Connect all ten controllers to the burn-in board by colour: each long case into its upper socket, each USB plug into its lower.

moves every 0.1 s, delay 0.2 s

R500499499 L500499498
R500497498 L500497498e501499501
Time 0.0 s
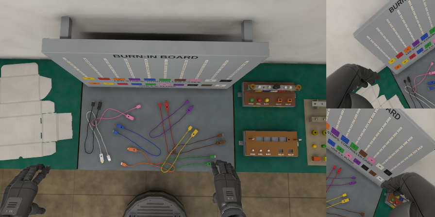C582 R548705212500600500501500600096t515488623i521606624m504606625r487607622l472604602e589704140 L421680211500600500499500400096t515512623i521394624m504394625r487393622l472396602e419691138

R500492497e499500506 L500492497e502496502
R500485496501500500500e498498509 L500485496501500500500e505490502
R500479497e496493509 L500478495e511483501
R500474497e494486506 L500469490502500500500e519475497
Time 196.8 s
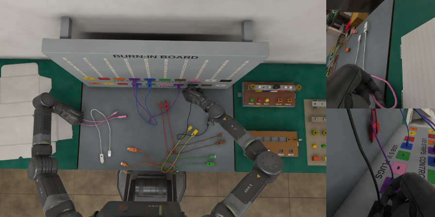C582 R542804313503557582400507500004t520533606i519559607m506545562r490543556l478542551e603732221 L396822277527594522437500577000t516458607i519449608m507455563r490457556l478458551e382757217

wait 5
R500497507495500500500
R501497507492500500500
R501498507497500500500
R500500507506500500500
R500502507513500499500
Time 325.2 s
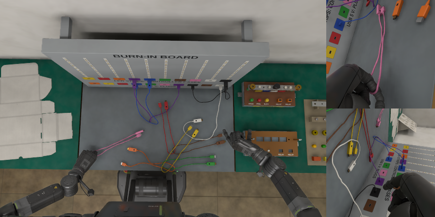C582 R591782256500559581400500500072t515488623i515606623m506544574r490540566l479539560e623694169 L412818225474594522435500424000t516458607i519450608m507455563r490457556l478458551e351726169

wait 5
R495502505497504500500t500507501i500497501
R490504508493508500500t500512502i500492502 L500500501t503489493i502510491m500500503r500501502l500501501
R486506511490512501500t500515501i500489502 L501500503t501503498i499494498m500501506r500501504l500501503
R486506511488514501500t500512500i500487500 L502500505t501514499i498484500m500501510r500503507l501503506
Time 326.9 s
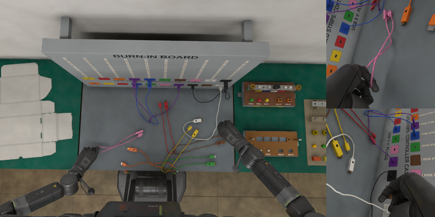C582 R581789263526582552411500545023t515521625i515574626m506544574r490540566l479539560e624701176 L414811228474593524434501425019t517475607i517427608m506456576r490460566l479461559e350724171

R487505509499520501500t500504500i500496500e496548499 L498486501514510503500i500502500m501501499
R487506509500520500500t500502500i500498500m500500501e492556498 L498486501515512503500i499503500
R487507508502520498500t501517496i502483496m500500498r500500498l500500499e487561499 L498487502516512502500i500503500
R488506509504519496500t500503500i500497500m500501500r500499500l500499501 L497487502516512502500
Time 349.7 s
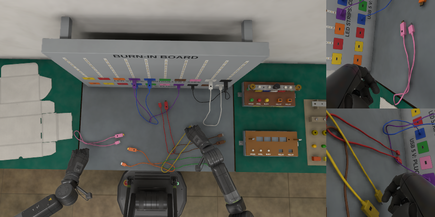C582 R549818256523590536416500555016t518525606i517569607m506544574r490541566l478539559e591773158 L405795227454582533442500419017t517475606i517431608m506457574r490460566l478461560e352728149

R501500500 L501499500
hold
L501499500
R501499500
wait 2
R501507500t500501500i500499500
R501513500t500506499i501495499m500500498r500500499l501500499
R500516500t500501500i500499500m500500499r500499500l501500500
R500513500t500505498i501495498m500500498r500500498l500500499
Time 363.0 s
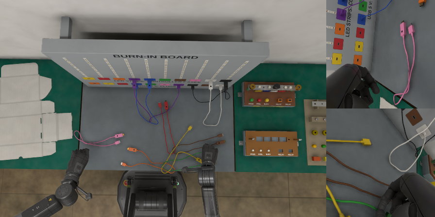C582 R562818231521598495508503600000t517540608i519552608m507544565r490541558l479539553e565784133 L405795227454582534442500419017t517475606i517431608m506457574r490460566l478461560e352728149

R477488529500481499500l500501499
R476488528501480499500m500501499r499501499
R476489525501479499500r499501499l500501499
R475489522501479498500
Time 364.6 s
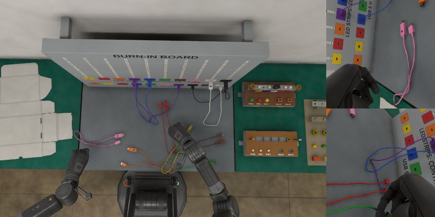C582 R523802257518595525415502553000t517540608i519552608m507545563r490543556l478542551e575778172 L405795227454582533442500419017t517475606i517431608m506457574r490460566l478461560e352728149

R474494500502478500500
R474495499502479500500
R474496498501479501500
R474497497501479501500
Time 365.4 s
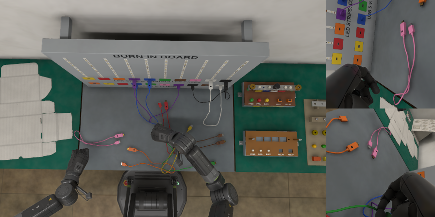C582 R501798257500593536400501498000t517540608i519552608m507545563r490543556l478542551e573774186 L405795227454582533442500419017t517475606i517431608m506457574r490460566l478461560e352728149

R474501492502479501500
R474502491501479501500
R474503490501479501500
R474505489501478501500
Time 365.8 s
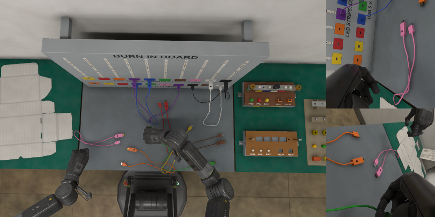C582 R490799254489592537405501470000t517540608i519552608m507545563r490543556l478542551e568773191 L405795227454582533442500419017t517475606i517431608m506457574r490460566l478461560e352728150

R474506487502479502500
R475507486501479502500
R475508484501479502500
R474510483501479501500
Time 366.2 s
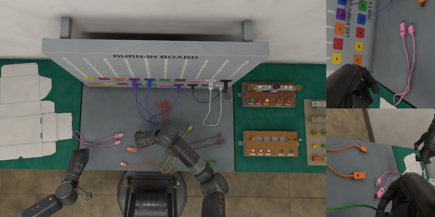C582 R479801249478591534417501444000t517540608i519552608m507545563r490543556l478542551e562771196 L405795227454582533442500419017t517475606i517431608m506457574r490460566l478461560e352728150

R474512481501479501500
R473514479501479502500
R471516478501479502500
R470518477501479502500
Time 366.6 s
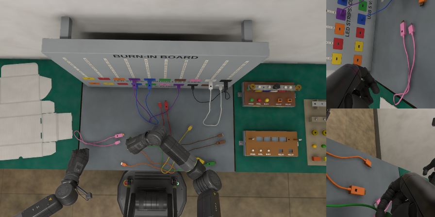C582 R468805242467590527437500422000t517540608i519552608m507545563r490543556l478542551e554770199 L405795227454582533442500419017t517475606i517431608m506457574r490460566l478461560e352728150

R471519479501482501500
R474519480500486501500
R477519482500491501500
R479519483500495501500e483500498
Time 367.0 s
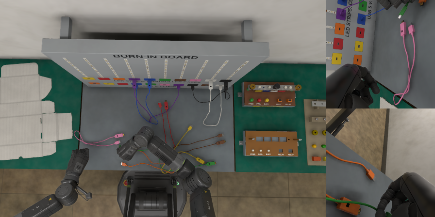C582 R456813233459589519459500409000t517540608i519552608m507545563r490543556l478542551e543770201 L405795227454582533442500419017t517475606i517431608m506457574r490460566l478461560e352728150

R481518485e489497501
R485515488e493495505
R490510492e496496504
R496505496
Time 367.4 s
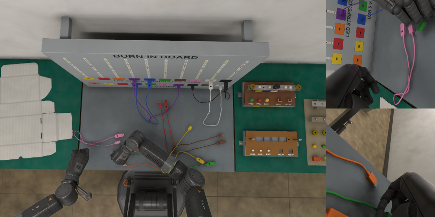C582 R448820227458589516466500406000t517540608i519552608m507545563r490543556l478542551e536770200 L405795227454582533442500419017t517475606i517431608m506457574r490460566l478461560e352728149

hold
hold
hold
hold
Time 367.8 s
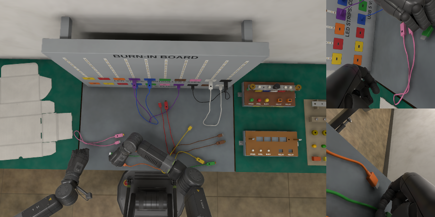C582 R446822225458589516465500406000t517540608i519552608m507545563r490543556l478542551e535769201 L405795227454582533442500419017t517475606i517431608m506457574r490460566l478461560e352728149

R501499500
hold
hold
hold
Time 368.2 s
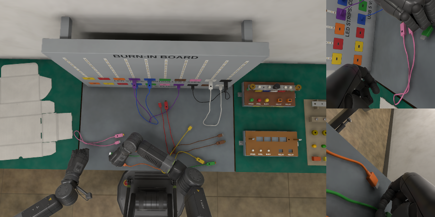C582 R446822225457589516465500406000t517540608i519552608m507545563r490543556l478542551e536769201 L405795227454582533442500419017t517475606i517431608m506457574r490460566l478461560e352728149

Rt502514491i503488492l500500501
Rt501504495i501498496m500499503r500498502l500500502
Rt500491498i499511499m500500506r500499505l501497504
Rt500485499i498516500m499499510r500498509l501498507
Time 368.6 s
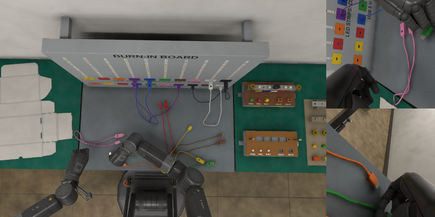C582 R446822225457589516465500406000t517540608i519552608m507545563r490543556l478542551e536769201 L405795227454582533442500419017t517475606i517431608m506457574r490460566l478461560e352728149

Rt500485500i498516501l501499504
Rt500491501m500500505l500500502
Ri500503500m500500502r500500502l500500502
hold
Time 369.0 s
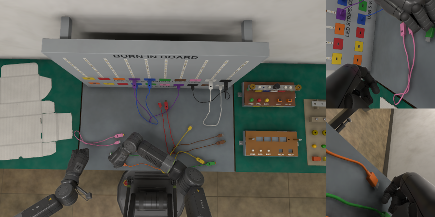C582 R446822225457589516465500406014t517526606i517568608m506543573r490540565l478540557e536769201 L405795227454582533442500419017t517475606i517431608m506457574r490460566l478461560e352728149

R501494500
R501484500e506493509
R503474501500502500500e512489513
R508471504500507500500e518491511
R515474507499512499500
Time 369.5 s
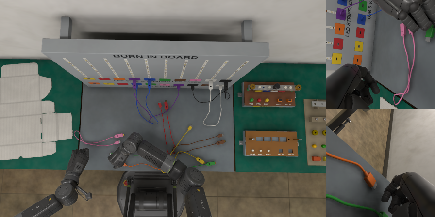C582 R446819225457589516465500406017t517525607i517570608m506543574r490541566l478539559e538767204 L405795227454582533442500419017t517475606i517431608m506457574r490460566l478461560e352728149

R522480511499516499500
R527486514499519499500
R528492514499521499500
R528496514499521499500
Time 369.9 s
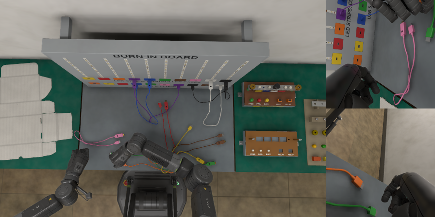C582 R451810228461590521452500412017t517525607i517570608m506543574r490541566l478540559e546766205 L405795227454582533442500419017t517475606i517431608m506457574r490460566l478461560e352728149

R526498513499521499500e523508487
R525500513499521499500e520509485
R524500512498521499500e518508485
R524500513498521499500
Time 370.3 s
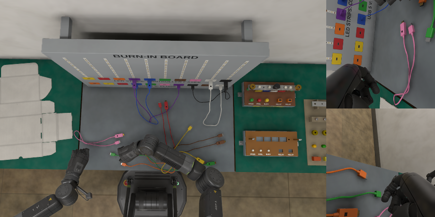C582 R462808234470591530430500429017t517525607i517570608m506543574r490541566l478540559e557768201 L405795227454582533442500419017t517475606i517431608m506457574r490460566l478461560e352728149

R523500512499522499500
R521500511499521499500
R521499511499521499500
R521500511498521499500
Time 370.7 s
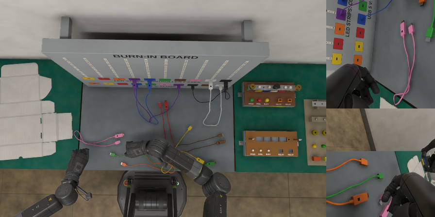C582 R471808239481592535412500452017t517525607i517570608m506543574r490541566l478540559e564771195 L405795227454582533442500419017t517475606i517431608m506457574r490460566l478461560e352728149

R521500511498522499500 L501499500
R520500510498521500500
R520500510499521500500
R520500509499521500500
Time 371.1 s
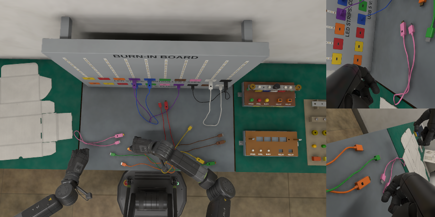C582 R480808244494593536401500483017t517525607i517570608m506543574r490541566l478540559e570773189 L405795227454582533442500419017t517475606i517431608m506457574r490460566l478461560e352728149

R521499508499521500500
R521500506498521500500
R521500505498521500500
R521500503498521500500
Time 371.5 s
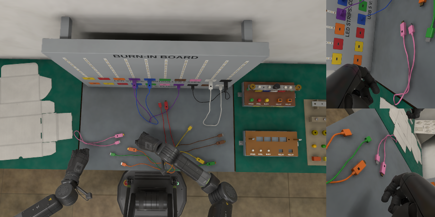C582 R487809247502593535400500508017t517525607i517570608m506543574r490541566l478540559e571775185 L405795227454582533442500419017t517475606i517431608m506457574r490460566l478461560e352728149

R522500502499521500500
R522500500499522500500
R522500498499522501500
R521499496499521501500
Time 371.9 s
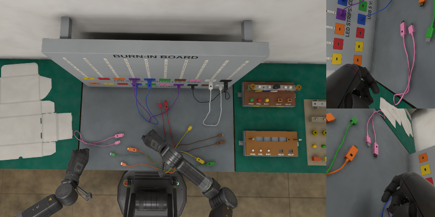C582 R496809248512594531407500536017t517525607i517570608m506543574r490541566l478540559e572777179 L405795227454582533442500419017t517475606i517431608m506457574r490460566l478461560e352728149

R521500495498521501500
R521500493498521501500
R520500492499521501500
R521500491499521501500
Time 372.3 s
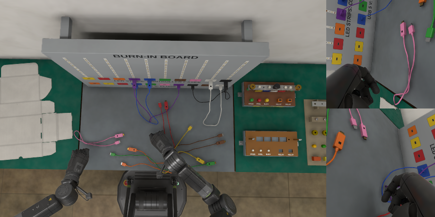C582 R504809247518595524421500561017t517525607i517570608m506543574r490541566l478540559e572780171 L405795227454582533442500419017t517475606i517431608m506457574r490460566l478461560e352728149

R521500490499521501500e490508477
R521500490499521501500
R521500490499521501500
R522500490499521501500
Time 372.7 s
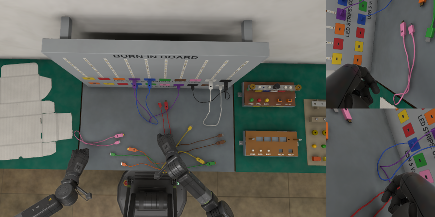C582 R512809243522596517442499581017t517525607i517570608m506543574r490541566l478540559e569783163 L405795227454582533442500419017t517475606i517431608m506457574r490460566l478461560e352728150

R523500490499521501500
R523500489499521501500
R523501488499521501500
R525501488500522501500
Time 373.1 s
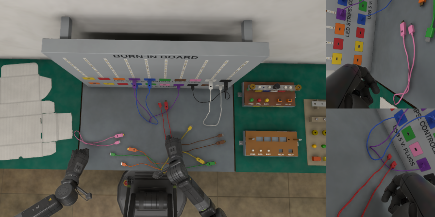C582 R521809239524597509467500594017t517525607i517570608m506543574r490541566l478540559e566785155 L405795227454582533442500419017t517475606i517431608m506457574r490460566l478461560e352728149

R526500488500522502500
R528501487500521502500
R529503486500521501500
R529507486500520501500
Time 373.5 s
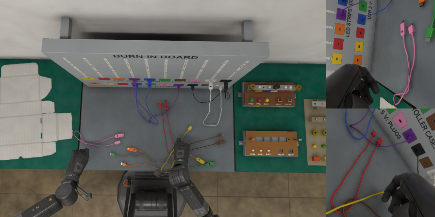C582 R530809233524597501496500600017t517525607i517570608m506543574r490541566l478540559e563787147 L405795227454582534442500419017t517475606i517431608m506457574r490460566l478461560e352728149

R526512488500518501500
R521517491500515501500
R512520496500509501500
R505517499500505500500e500499495
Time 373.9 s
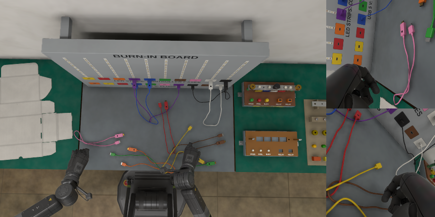C582 R541812228521598496523500597017t517525607i517570608m506543574r490541566l478540559e561786139 L405795227454582534442500419017t517475606i517431608m506457574r490460566l478461560e352728149

R501510501
hold
hold
hold
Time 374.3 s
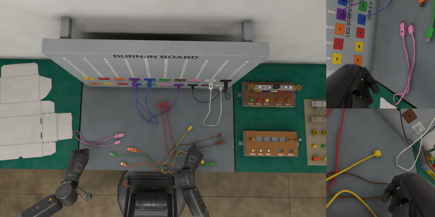C582 R544818226520598494532500595017t517525607i517570608m506543574r490541566l478540559e561786136 L405795227454582534442500419017t517475606i517431608m506457574r490460566l478461560e352728149

hold
hold
hold
R501500502
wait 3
R501504501t500505500i500495500
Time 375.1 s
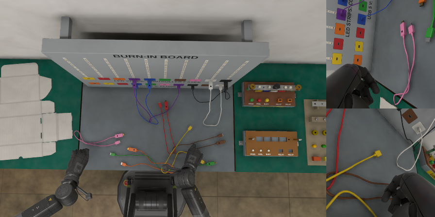C582 R544818226520598494532499595017t517525607i517570608m506543574r490541566l478540559e561786137 L405795227454582534442500419017t517475606i517431608m506457574r490460566l478461560e352728149

R501508501
R501511501i500495500
R501511501i500495500
R501510501t500501500
R501508500t500502500
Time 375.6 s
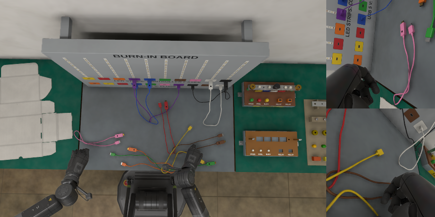C582 R544821227520598494532500595010t517529607i517565608m506543574r490541566l478540559e561786136 L405795227454582534442500419017t517475606i517431608m506457574r490460566l478461560e352728149

R501505500t500501500
Rt500502498i500496498m500500499r500500499l501500500
Rt501506497i502492497m500500497r500500497l501500498
Rt501508496i502490496m500500497
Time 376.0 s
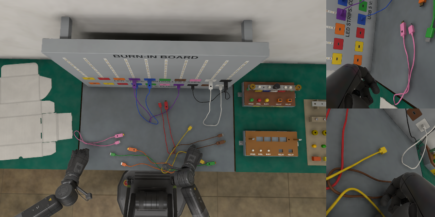C582 R544823227520598494532499595006t517531607i518562608m506543574r490541566l478540559e560786136 L405795227454582534442500419017t517475606i517431608m506457574r490460566l478461560e352728149

Rt500499501i499503502m500500502r500500501l500500501
R500501500t499499503i499501503
Rt499500503i499498503
Rt500503501i500498502
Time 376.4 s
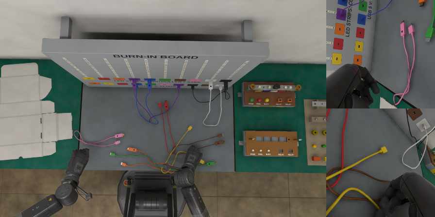C582 R544824227520598494532499595000t518537604i519555605m506543572r490540564l479540558e561786135 L405795227454582534442500419017t517475606i517431608m506457574r490460566l478461560e352728149

Rt500504500i500496501
Rt500504500i500496500
Rt500504500i500496500
Rt500504500i500496500
